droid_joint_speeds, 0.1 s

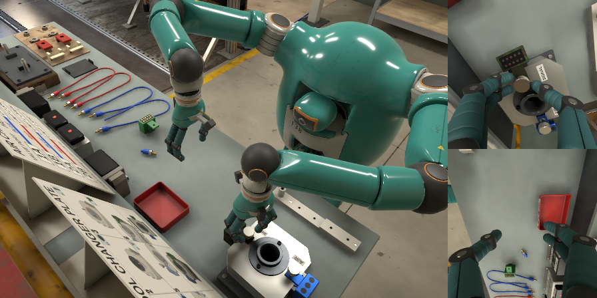R joints 106 68 -77 104 106 -91 62, 459 -191 186, 0 0 -100, 100 -3 0, 69, tips 0 -44 146, 12 43 147, -12 43 147. L joints 99 38 -70 80 -89 93 -147, 524 55 117, 1 1 -100, -87 50 0, 29, tips 0 24 145, 12 -23 147, -12 -23 147. Torso joints 466. Base. Camera 890 249 803, -55 -43 -72, -64 77 4

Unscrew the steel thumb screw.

[0.00, 0.00, 0.00, 0.00, 0.00, 0.00, 0.00, 0.45, 0.000, 0.000, 0.000, 0.000, 0.000, 0.000, 0.000, 0.000, 0.000, 0.00, 0.00, 0.00, 0.00, 0.00, 0.00, 0.00, 0.83, 0.000, -0.021, 0.005, 0.000, 0.030, 0.000, 0.000, 0.025, 0.000, 0.000, 0.000, 0.000, 0.00]
